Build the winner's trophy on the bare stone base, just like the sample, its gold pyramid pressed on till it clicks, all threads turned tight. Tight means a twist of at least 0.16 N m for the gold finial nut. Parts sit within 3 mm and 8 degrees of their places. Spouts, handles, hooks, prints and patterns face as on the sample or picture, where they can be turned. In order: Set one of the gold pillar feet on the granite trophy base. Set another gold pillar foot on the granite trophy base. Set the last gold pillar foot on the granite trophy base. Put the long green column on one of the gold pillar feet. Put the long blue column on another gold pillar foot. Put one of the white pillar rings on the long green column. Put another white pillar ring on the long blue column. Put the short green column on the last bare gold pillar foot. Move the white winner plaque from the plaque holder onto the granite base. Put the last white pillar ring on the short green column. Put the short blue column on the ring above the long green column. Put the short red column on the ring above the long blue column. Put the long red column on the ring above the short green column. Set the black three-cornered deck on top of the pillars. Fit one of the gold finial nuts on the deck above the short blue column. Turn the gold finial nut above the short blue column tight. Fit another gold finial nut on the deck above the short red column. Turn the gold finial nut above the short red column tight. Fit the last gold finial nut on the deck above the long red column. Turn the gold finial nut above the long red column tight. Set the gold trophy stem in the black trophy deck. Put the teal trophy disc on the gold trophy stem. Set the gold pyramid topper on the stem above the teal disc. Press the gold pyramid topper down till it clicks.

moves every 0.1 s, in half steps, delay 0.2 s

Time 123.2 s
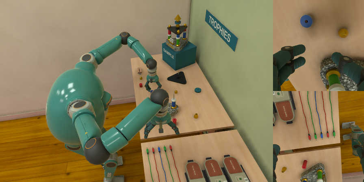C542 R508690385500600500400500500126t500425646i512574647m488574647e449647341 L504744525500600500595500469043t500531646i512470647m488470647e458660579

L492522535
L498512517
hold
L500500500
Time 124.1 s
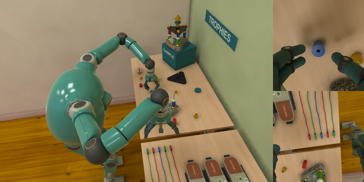C542 R508690385500600500400500500126t500425646i512574647m488574647e449647341 L502752535500600500595500469040t500529646i512472647m488472647e454663583

L500530500t500495500i500505500m500505500
L500518500t500495500i500505500m500505500
L499506502t500495500i500505500m500505500
Lt500495500i500505500m500505500
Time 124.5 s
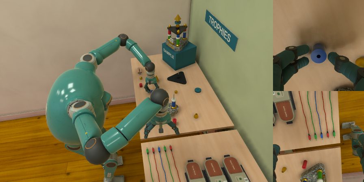C542 R508690385500600500400500500126t500425646i512574647m488574647e449647341 L502758535500600500595500469027t500523645i512478647m488478647e456666582

L500500500t500495500i500505500m500505500
Lt500501500i500501500m500505500
Lt500497499i500503499m500502499
Lt500492497i500507498m500505498
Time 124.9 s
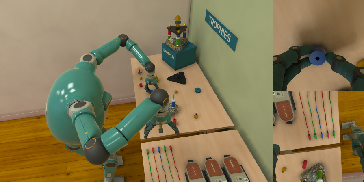C542 R508690385500600500400500500126t500425646i512574647m488574647e449647341 L502758535500600500595500469020t500519646i512482647m488482647e455666582

Lt500487495i500509497m500507497
Lt500490496i500507497m500506497
Lt500490496i500508497m500507497
L500496500t500490497m500507498
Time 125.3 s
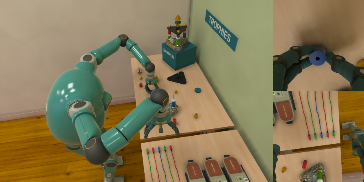C542 R508690385500600500400500500126t500425646i512574647m488574647e449647341 L502758535500600500595500469018t500518645i512483647m488483647e455666582

L500482500i500509497
L500462500
L500438500t500489496m500508497
L502418496
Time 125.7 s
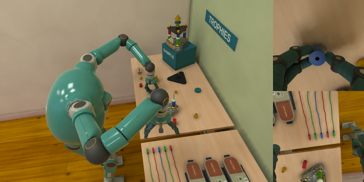C542 R508690385500600500400500500126t500425646i512574647m488574647e449647341 L502756535500600500595500469017t500518645i512483647m488483646e454664583

L503406490
L503404481i500510497e495454493
L505404471t500488495e501454485
L506410460i500511496e506458481
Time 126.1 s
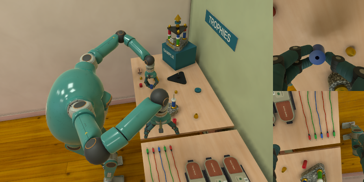C542 R508690385500600500400500500126t500425646i512574647m488574647e449648341 L503737534500600500595500469017t500518645i512482647m488485646e452655583

L508418443
L508432431i500512496
L511444417i500513495
L512462408t500488495
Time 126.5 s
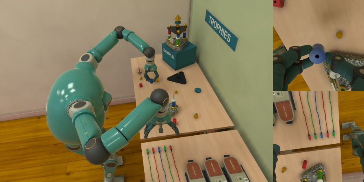C542 R508690385500600500400500500126t500425646i512574647m488574647e449648341 L504718523500600500595500469016t500517645i512482647m488485645e455647577

L513478402
L513488402e544488424
L514496400
L512502399
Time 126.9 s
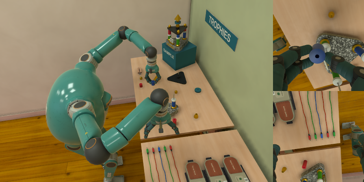C542 R508690385500600500400500500126t500425646i512574647m488574647e449648341 L506711503500600500595500469016t500517645i512482647m488485645e465644562

L512504399
L514502400
L513504406
L509504416
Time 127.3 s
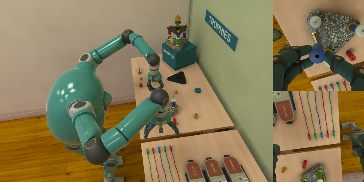C542 R508690385500600500400500500126t500425646i512574647m488574647e449648341 L508711481500600500595500469016t500517645i512482647m488485645e473645542

L508502436
L506500455
L503500479
hold
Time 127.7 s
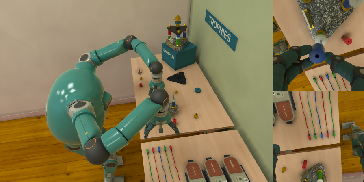C542 R508690385500600500400500500126t500425646i512574647m488574647e449648341 L510711464500600500595500469016t500517645i512482647m488485645e475646529

hold
hold
hold
L505504507504500502500
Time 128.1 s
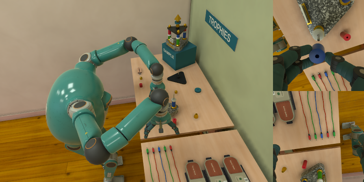C542 R508690385500600500400500500126t500425646i512574647m488574647e449648341 L510711463500600500595500469016t500517645i512482647m488485645e475646528

L507510516506500501500
L507512513506500501500i500514495m500505499
L504512509506500501500
L501514503
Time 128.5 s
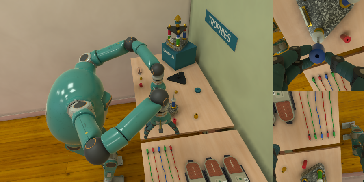C542 R508690385500600500400500500126t500425646i512574647m488574647e449648341 L511713465499600503595502469016t500517645i512482647m488485645e476647527

L500514500
L500512500
L500510500
L500510500
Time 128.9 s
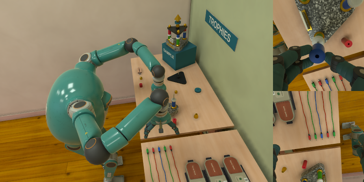C542 R508690385500600500400500500126t500425646i512574647m488574647e449648341 L512715465499600505595503469016t500517645i512482647m488485646e476649527

L500510500
hold
hold
hold
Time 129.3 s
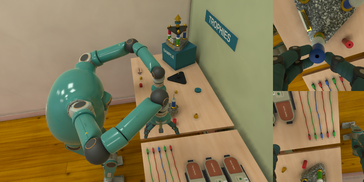C542 R508690385500600500400500500126t500425646i512574647m488574647e449648341 L512718465499600505595503469016t500517645i512482647m488485646e476650527

L500512500
L500524500
L500536500
L497550501e505516496
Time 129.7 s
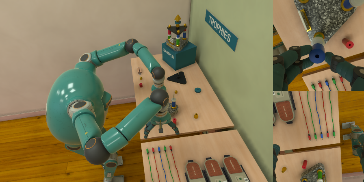C542 R508690385500600500400500500126t500425646i512574647m488574647e449647341 L512719465499600505595502469016t500517645i512482647m488485646e476650527

L497556501i500512497m500507498e506522497
L502528501e503512499
L500510500
hold
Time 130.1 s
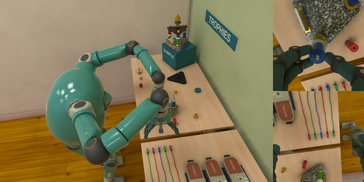C542 R508691385499600500400499500126t500425646i512574647m488574647e449648341 L512727465499600505595503469016t500517645i512482647m488485646e477654526

L500502500
hold
Lt500491497i500509497m500506498
Lt500497499i500503499m500502499
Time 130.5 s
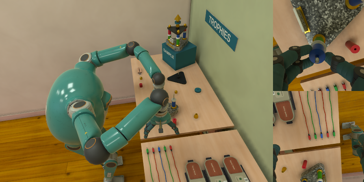C542 R508690385500600500400500500126t500425646i512574647m488574647e449647341 L512728465499600505595503469016t500517645i512482647m488486646e477654526

L500498500t500501500i500499500m500499500
L500498500t500502500i500498500m500498500
L500498500t500503500i500497500m500497500
L500496500t500504500i500496500m500496500
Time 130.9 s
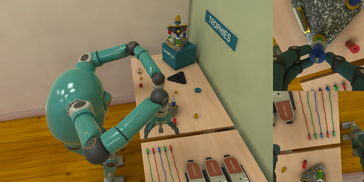C542 R508690385500600500400500500126t500425646i512574647m488574647e449647341 L512728465499600505595503469020t500519645i512480647m488484646e477654526

L500492500t500510500i500489499m500486500
L500478500t500509500i500491499
L498458504t500507500
L496436516i500498500m500497500
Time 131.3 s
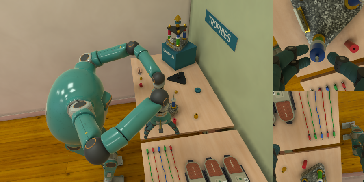C542 R508690385500600500400500500126t500425646i512574647m488574647e449647341 L512725465499600505595503469038t500528645i512472647m488474646e477652526

L489426533
L478438561497500501500
L470460584
L468486596
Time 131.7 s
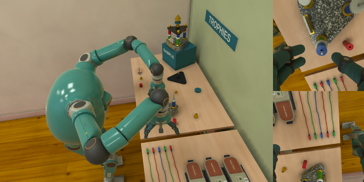C542 R508690385500600500400500500126t500425646i512574647m488574647e449647341 L509711473499600504595502469043t500531645i512470646m488470646e474644535

L466508600500500500500
L466524600
L465530597499500502500e457504591
L466536595
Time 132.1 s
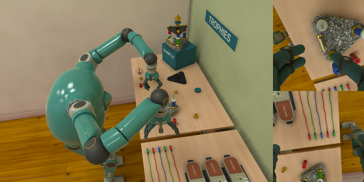C542 R508690385500600500400500500126t500425646i512574647m488574647e449647341 L502711495500600504595501469043t500531645i512470646m488470646e467643557

L467538594500500500500
L467540594
L467542594499500502500
L467542594
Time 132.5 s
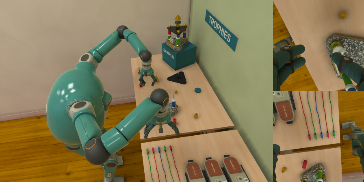C542 R508690385500600500400500500126t500425646i512574647m488574647e449648341 L495720516500600503595501469043t500531645i512470646m488470646e456646576

L467542594498500499500e432514561
L468544592
L469546590
L467554589
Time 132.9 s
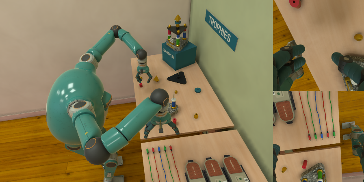C542 R508690385500600500400500500126t500425646i512574647m488574647e449647341 L488729537500600501595500469043t500531645i512470646m488471646e441650590

L470556584500502500500
L475562575
L481564560498500499500
L486556538
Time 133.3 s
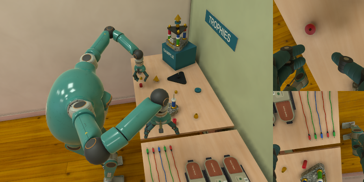C542 R508690385500600500400500500126t500425646i512574647m488574647e449647341 L481742555500600501595501469043t500531645i512470646m488471646e429655598

L493542517
L499522506e507502499
hold
L500500500
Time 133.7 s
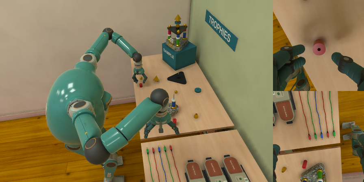C542 R508690385500600500400500500126t500425646i512574647m488574647e449647341 L480751561500600500595500469043t500531645i512470646m488471646e427657600

hold
L500502500t500496500i500504500m500503500
L503514499i500505500m500504500
L503528499t500496500i500505500
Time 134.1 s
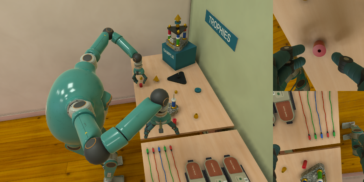C542 R508690385500600500400500500126t500425646i512574647m488574647e449647341 L480752561500600500595500469042t500530645i512470646m488471646e427657600

L500532500t500496500i500505500m500504500
L500530500t500496500i500505500
L500518500t500496500i500505500m500503500
L500506500t500496500i500505500m500503500
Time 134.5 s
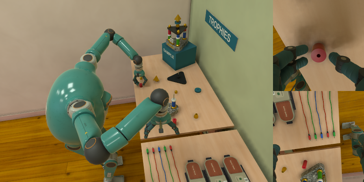C542 R508690385500600500400500500126t500425646i512574647m488574647e449647341 L480758561500600500595500469031t500525645i512477646m488476646e430660599

Lt500496500i500505500m500503501
Lt500496500i500505500m500503501
Lt500496500i500505500m500504500
Lt500501500i500499500m500505500
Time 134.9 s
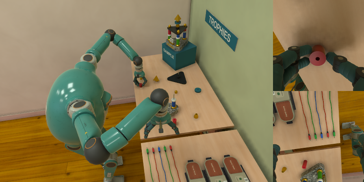C542 R508690385500600500400500500126t500425646i512574647m488574647e449647341 L480759561500600500595500469023t500520645i512482647m488479647e430660599

Li500499500m500505500
Lm500505500
Li500501500m500501500
Lt500495499i500504499m500502499
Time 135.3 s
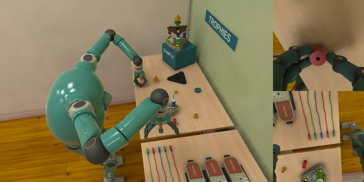C542 R508690385500600500400500500126t500425646i512574647m488574647e449647341 L480759561500600500595500469022t500521645i512482647m488484647e430660599

L500498500t500493498i500505498m500503498
L500484500
L500470500t500493498i500505498m500505498
L500466500t500492497i500506498
L500470500m500506498
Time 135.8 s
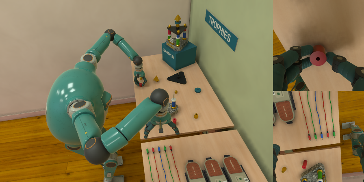C542 R508690385500600500400500500126t500425646i512574647m488574647e449647341 L480756561500600500595500469019t500520645i512483646m488484646e429659599

L503482499
L500494500
hold
hold
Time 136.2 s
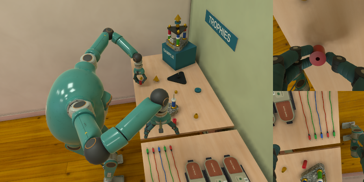C542 R508690385500600500400500500126t500425646i512574647m488574647e449647341 L480751561500600500595500469018t500519645i512483646m488484646e427658600

B501501499
B508505490
B521512475
L505504503499500502500 B534519460
B542523451
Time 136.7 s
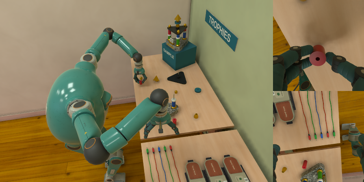C542 R507690383500600500400500502126t500425646i512574647m488574647e448647341 L483750560501600501594500467018t500519645i512483646m488484646e435657601

B544524449
B538521455
B527515468
B512507485
